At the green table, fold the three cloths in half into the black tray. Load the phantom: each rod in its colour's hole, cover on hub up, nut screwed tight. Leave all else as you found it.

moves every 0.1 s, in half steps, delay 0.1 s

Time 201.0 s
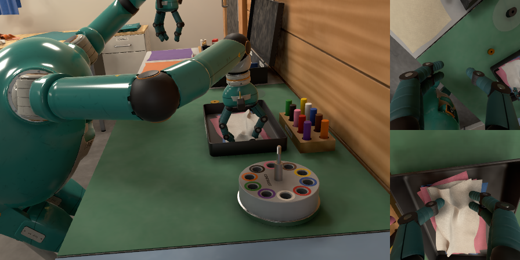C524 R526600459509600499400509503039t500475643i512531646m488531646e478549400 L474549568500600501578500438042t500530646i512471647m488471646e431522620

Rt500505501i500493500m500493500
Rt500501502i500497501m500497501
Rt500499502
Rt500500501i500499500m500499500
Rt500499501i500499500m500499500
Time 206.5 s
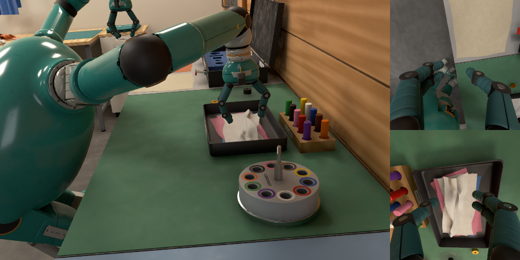C524 R526585461509600500400509502066t500458645i512540647m488541646e475533404 L425549608500600501598500483042t500530646i512471647m488471646e361523633

R495500466500506500500 B500500516
R495500468500506500500 B499500515
R494500470498506500500 B499501514
R494498472498506500500 B500501513
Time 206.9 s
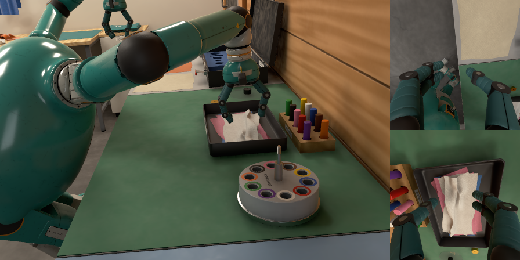C524 R527585461509600500400509502066t500458645i512540647m488541646e474532405 L419549611500600501599500488042t500530646i512471647m488471646e354523633

R495500476500504500500 B500500511
R496502479500504500500 B500500510
R498500481 B500500508
R497498487500502500500 B500500507
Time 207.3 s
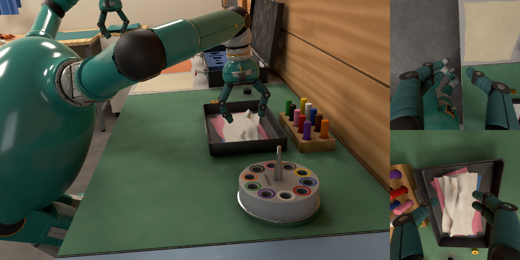C524 R527585461509600500400509502066t500458645i512540647m488541646e473531406 L415549612500600501600500491042t500530646i512471647m488471646e350523632

R498500489500502500500 B500501506
R498500491500502500500 B500501504
R499500496 B500500502
R500500498
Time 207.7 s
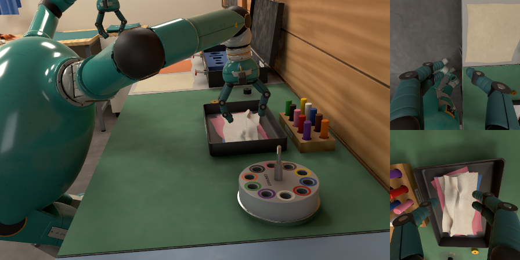C524 R527585462509600500400509502066t500458645i512540647m488541646e472530407 L413549613500600500600500493042t500530646i512471647m488471646e348523632

hold
hold
R498500500
hold
